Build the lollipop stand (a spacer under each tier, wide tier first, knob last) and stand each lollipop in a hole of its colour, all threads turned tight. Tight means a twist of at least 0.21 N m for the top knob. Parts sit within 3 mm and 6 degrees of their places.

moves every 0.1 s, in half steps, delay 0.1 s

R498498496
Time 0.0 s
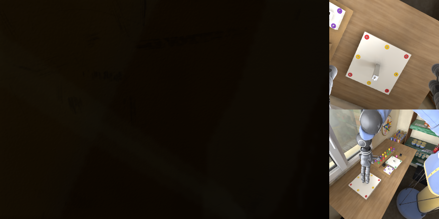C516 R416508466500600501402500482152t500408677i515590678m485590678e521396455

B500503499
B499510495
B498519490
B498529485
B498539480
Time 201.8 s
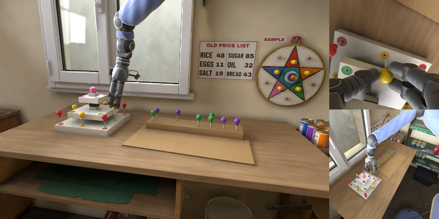C516 R445559483480598498507500400013t500482676i515517678m485518678e527425410

R498504501
R497506499
R499508498
R499508498
R499508498
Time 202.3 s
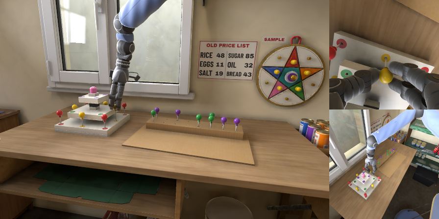C516 R445561483481598498507500400013t500482676i515517678m485518678e526426411

R498508496
R498508496
R499508498
R499510498
R497510499
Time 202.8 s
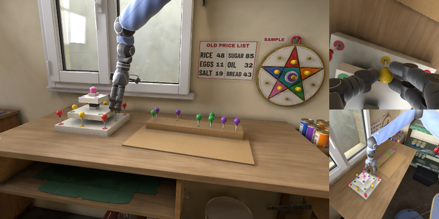C516 R445564483481598498507500400013t500482676i515517678m485518678e526428412

R497506499
hold
R499498498
hold
hold
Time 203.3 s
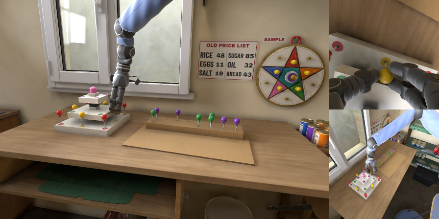C516 R445565483481598498507500400013t500482676i515517678m485518678e526429412

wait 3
Rt500505498i500497499m500496498
Rt500501500i500499500m500499500
Rt500498500i500502500m500502500
Rt500497500i500503500m500503500
Rt500496500i500504500m500504500
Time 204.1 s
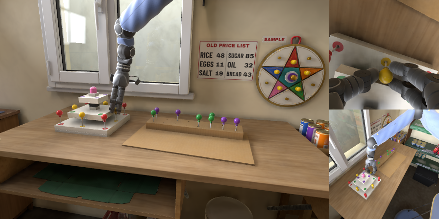C516 R445565483481598498507500400016t500480677i515518678m485519678e526429412

hold
R496496497m500501500
Rt500499500
R497484499i500501500
R497464499i500501500
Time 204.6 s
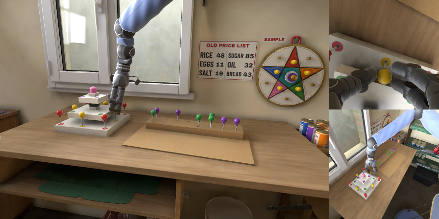C516 R445565483481598498507500400023t500477677i515521678m485522678e526429412

R512450496501496497500
R533446494502492495500
R560456493500488491500t500498500i500503500m500502500e519478476
R586472491501484488500e533502473
R599488490502482487500t500498500i500502500e538516473
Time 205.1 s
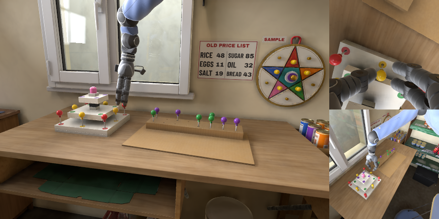C516 R455554482485599498514500401025t500476677i515523678m485523678e529422407

R603496488501482486500e537510471
R598500488501482486500e538522473
R594502489501482486500e537518471
R580510489502484487500
R555516493503488489500
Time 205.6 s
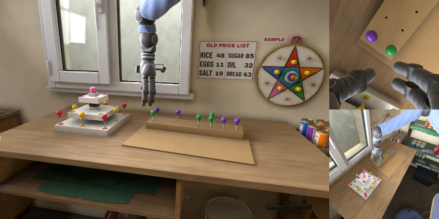C516 R482554480497600499530500405027t500474677i515524678m485524678e540426398

R528516497
R508508498501498497500
hold
hold
hold
hold
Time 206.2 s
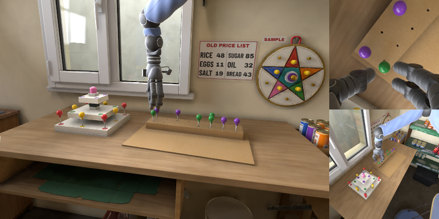C516 R488557479500600500534500406027t500474677i515524678m485524678e542426396

R498514501e504530507
R498532505e508552511
R499542503e507552512
R497534499
R496518497
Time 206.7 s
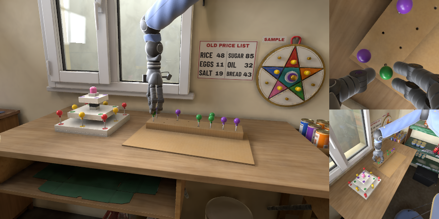C516 R488564480500600499534499406027t500474677i515524678m485524678e543433398

hold
hold
R499498498t500504500i500496500m500496500
Rt500505500i500495500m500495500
Rt500505500m500495500
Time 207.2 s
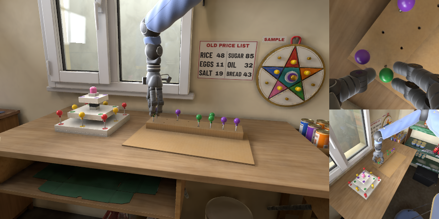C516 R488566480500600500534500406024t500476677i515523678m485523678e543435398

Rt500505500i500495500m500495500
Rt500504500i500495500m500495500
Rt500503499i500498499m500498499
Rt500506497i500496498m500496498
Rt500510496i500494497m500493497
R497492499
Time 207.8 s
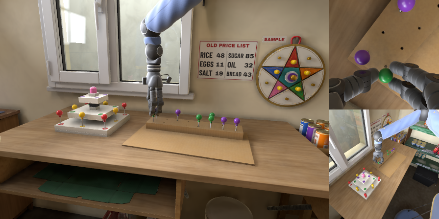C516 R488566480500600500534500406015t500481676i515518678m485518678e543435398

R497474499
R496452497i500494498
R494434497
R486426496
R458430486
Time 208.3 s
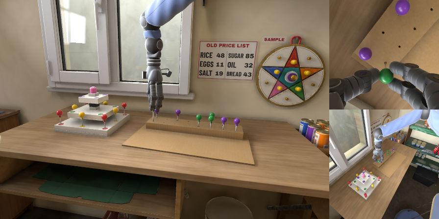C516 R488558480500600500534500406013t500482676i515518677m485518678e544431396

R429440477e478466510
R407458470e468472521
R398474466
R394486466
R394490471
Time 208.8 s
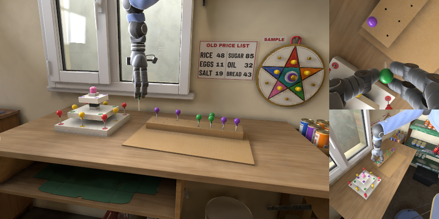C516 R470545474501600500534500406013t500482676i515518677m485518678e538423399

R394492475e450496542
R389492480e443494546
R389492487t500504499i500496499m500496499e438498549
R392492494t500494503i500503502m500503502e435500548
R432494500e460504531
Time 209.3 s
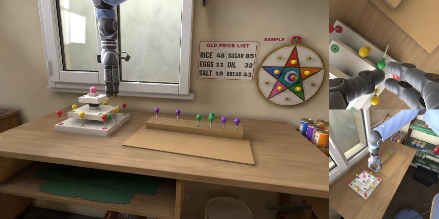C516 R441543468501600500534500406000t500490673i515512676m485511676e524421410

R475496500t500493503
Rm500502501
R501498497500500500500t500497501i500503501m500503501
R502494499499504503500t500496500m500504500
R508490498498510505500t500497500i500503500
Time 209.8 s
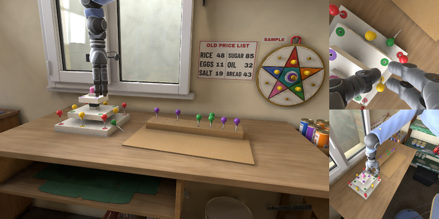C516 R433542468501600500534500406010t500483677i515516678m485515678e518420414

R524500494497518511500i500502500m500502500
R536520490496524518500
R542536489495528521500
R543542491496528522500
R538542491496528522500
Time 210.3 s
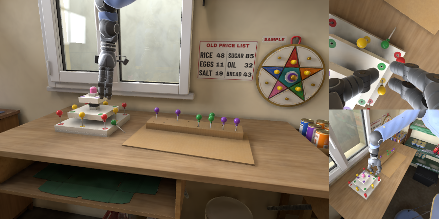C516 R440546467488599498517500401016t500480677i515518678m485518678e532429407

R536542490499530523500
R536542490501530522500e574566435
R537544489502530521500e573562429
R536546490503530523500e570564424
R535546488503528523500
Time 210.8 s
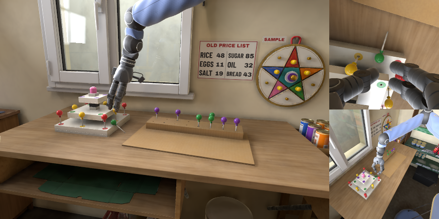C516 R450558465468595503490499400016t500480677i515518678m485518678e552445391

R533546489505528522500
R528546492507528521500
R520542491507522517500
R511532494506516511500
R501518497503510505500
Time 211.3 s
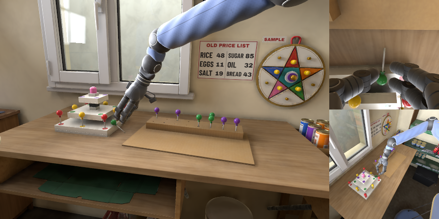C516 R458571463453587516466499406016t500480677i515518678m485518678e566461372

R497506499
hold
hold
hold
hold
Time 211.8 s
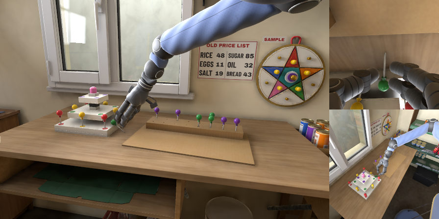C516 R458573463452585519462499407016t500480677i515518678m485518678e567464370

R488510499501498497500
R480522501502498495500
R478528505
R480526506e489512522
R486522503
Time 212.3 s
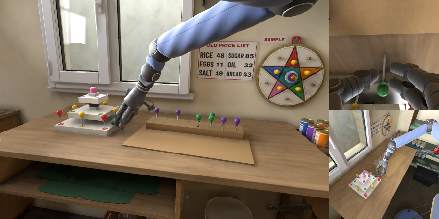C516 R455577464453586519463500407016t500480677i515518678m485518678e565466373

R489514501
hold
Rt500504500i500498501m500496500
Rt500505500i500498501m500495500
Rt500505500i500498501m500495500
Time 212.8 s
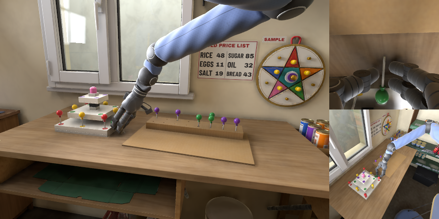C516 R454581465453586519463500407014t500481677i515517677m485518678e564467376

Rt500505500i500497501m500495500
Rt500505500i500497501m500495500
Rt500505500i500497501m500495500
Rt500505500i500496501m500495500
Rt500500499m500499500
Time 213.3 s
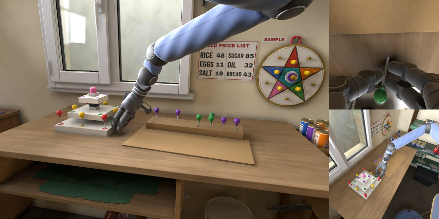C516 R453580465453586518463500407002t500488677i515515678m485511678e564467376

Rt500501499i500499500m500498499
Rt500504498i500498499m500496498
Rt500508497i500496498m500494497
Rt500509496i500494498m500493497
Rt500508497
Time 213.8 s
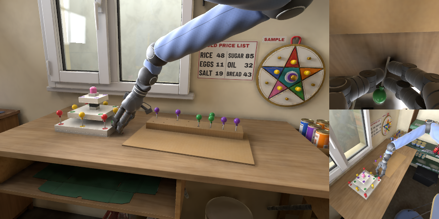C516 R453581465453586518463500407000t500490676i515515678m485510678e564467376

hold
hold
R498496501
R500488500
R501482497t500506498m500494498
R502478492499500498500t500505498i500496499m500495498
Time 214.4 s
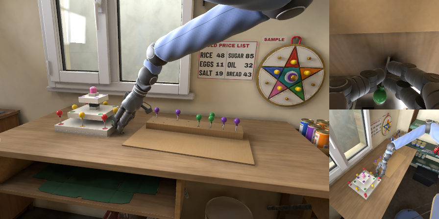C516 R454580465453586519463500407000t500490676i515514678m485510678e564467376

R509476484497500490500
R514478475493500483500i500497499
R506482456489500474500i500496499
R498488440486502469500t500506497i500495498m500494497e472454542
R487494430486502465500t500507497m500493497
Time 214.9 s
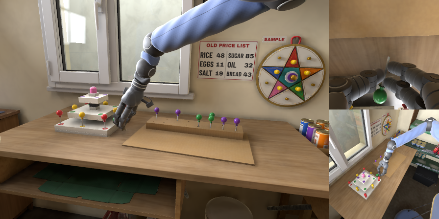C516 R457575459463592515463500407000t500490677i515514678m485510678e563461377

R482498428485502463500
R478500433484502466500i500495498
R477500440486502469500
R472504443487500475500e439478569
R466508445491500482500e443486560
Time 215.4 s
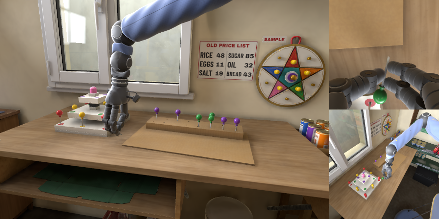C516 R454575442491600504460500408000t500490676i515514678m485510678e550451394

R473516462493500488500
R485520481t500506498m500494498
R494516492t500505498i500497499m500495498
hold
hold
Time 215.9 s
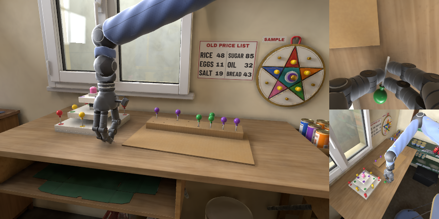C516 R449580434500600499461500408000t500490677i515514678m485510678e541451404

hold
R497498499
R497502499
R499504498
R499504498
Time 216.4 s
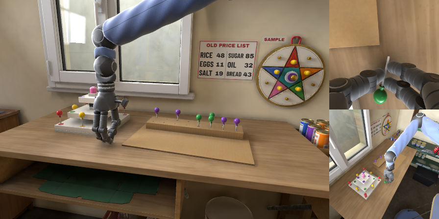C516 R449580434500600499461499408000t500490677i515514678m485510678e541451404

R499504498
R496504497t500503499i500498499m500497499
R496506497t500504499m500496499
R497506499t500504498i500497499
R497496499t500503499i500499500
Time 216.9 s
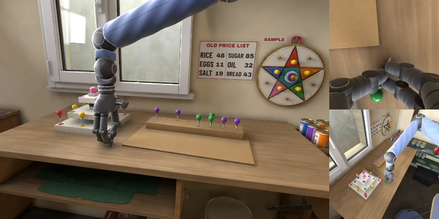C516 R449582434500600499461499408000t500494675i515510676m485506677e541452404

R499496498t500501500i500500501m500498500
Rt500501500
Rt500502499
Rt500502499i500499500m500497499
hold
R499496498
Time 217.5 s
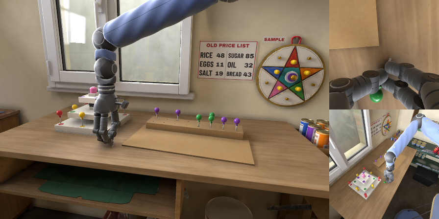C516 R449582434500600499461499408000t500495675i515510677m485506678e541452404

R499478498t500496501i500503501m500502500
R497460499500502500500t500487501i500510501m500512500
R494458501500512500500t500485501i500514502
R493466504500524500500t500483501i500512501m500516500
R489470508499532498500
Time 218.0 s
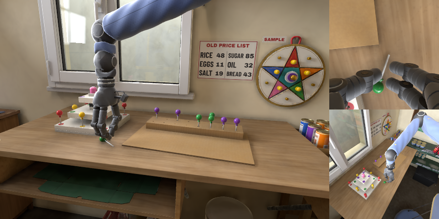C516 R449575434500600499455499411013t500482676i515520678m485516678e542449403

R484472513499534498500e489486508
R479476516500534500500e485488510
R477480517500534500500
R476486519500534500500
R475490520499534498500
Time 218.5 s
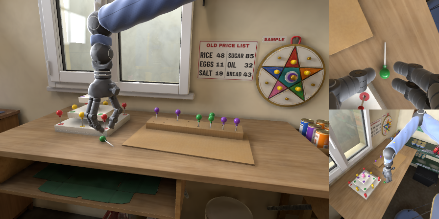C516 R444569438500600499430499429028t500474677i515525678m485524678e539445405

R475500518499534498500
R480508513502530499500
R488518507502520499500
R494522501500510500500
R497516499500504500500
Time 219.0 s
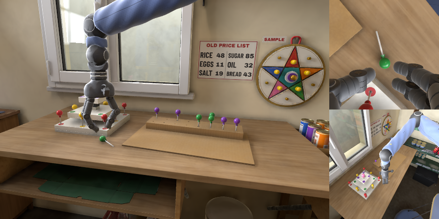C516 R440571442501600499414500449028t500474677i515525678m485524678e534448410

R499504498
hold
hold
R497514499500502500500e500508500
R498528501500504500500
